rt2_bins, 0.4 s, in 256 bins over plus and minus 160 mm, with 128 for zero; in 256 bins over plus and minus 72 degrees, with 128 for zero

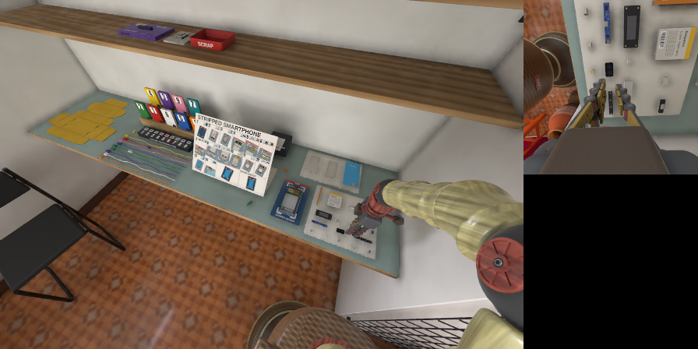R 486 71 868, 1 2 -100, 99 15 1, 20. Camera 40 231 1614, 52 32 -79, 52 -86 0

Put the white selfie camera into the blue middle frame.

0 110 72 127 128 128 128 216
